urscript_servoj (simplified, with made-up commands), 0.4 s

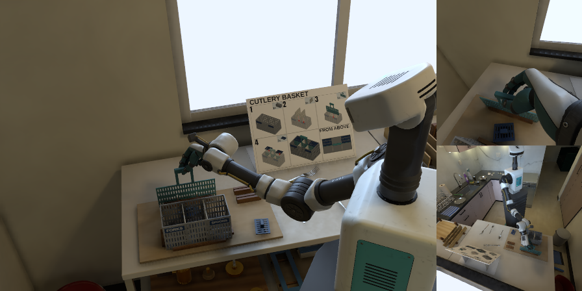R joints 40 13 61 1 -49 61, 708 -363 173, 51 35 -79, 61 -79 4, 10, tips 15 31 125, 24 56 126, 7 57 125, -10 40 65, -21 39 59. Torso joints 458. Base. Camera -45 681 1129, 42 -72 -56, -89 -46 -7
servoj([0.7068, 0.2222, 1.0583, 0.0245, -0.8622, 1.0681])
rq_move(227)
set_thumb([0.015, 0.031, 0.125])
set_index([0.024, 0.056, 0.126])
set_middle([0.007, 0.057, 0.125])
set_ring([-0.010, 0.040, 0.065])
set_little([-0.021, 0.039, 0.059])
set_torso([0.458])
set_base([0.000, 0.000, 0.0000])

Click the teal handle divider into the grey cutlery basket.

servoj([0.7048, 0.2227, 1.0708, 0.0250, -0.8726, 1.0686])
rq_move(255)
set_thumb([0.017, 0.051, 0.118])
set_index([0.022, 0.045, 0.122])
set_middle([0.006, 0.048, 0.121])
set_ring([-0.010, 0.040, 0.060])
set_little([-0.020, 0.039, 0.055])
set_base([0.000, 0.000, 0.0001])
